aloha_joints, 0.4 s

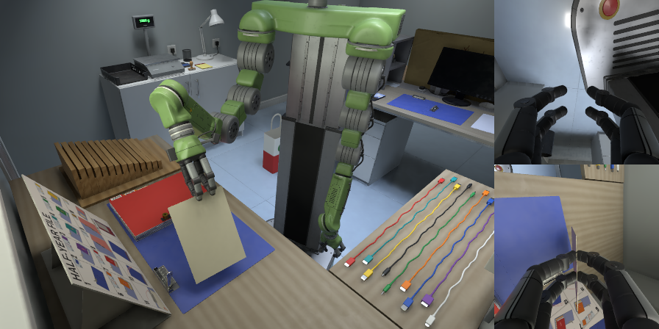R joints -4 36 28 70 94 -148 23, 643 -25 1088, 21 53 -82, 41 71 57, 0, tips 18 -5 145, 18 5 146, -18 5 145, -18 -5 145. L joints 2 -14 -10 54 156 58 -115, 42 226 438, -33 11 -94, -26 -97 -2, 29, tips 18 23 146, 18 -22 147, -18 -22 147, -18 22 147. Torso joints 701. Base. Camera 1113 376 1576, -72 -42 -55, -51 86 1
[0.030, -0.247, -0.175, 0.948, 2.717, 1.017, -2.010, 0.23, 0.018, 0.023, 0.146, 0.018, -0.022, 0.147, -0.018, -0.022, 0.147, -0.018, 0.022, 0.147, -0.076, 0.620, 0.493, 1.229, 1.644, -2.588, 0.397, 0.00, 0.018, -0.005, 0.145, 0.018, 0.005, 0.146, -0.018, 0.005, 0.145, -0.018, -0.005, 0.145, 0.701, 0.000, 0.000, 0.000]

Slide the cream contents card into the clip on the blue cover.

[0.031, -0.247, -0.175, 0.948, 2.717, 1.016, -2.010, 0.23, 0.018, 0.023, 0.147, 0.018, -0.023, 0.147, -0.018, -0.023, 0.147, -0.018, 0.023, 0.147, -0.231, 0.635, 0.415, 1.367, 1.345, -2.598, 0.137, 0.00, 0.018, 0.019, 0.129, 0.018, -0.032, 0.119, -0.018, -0.031, 0.119, -0.018, 0.030, 0.120, 0.701, 0.000, 0.000, 0.000]
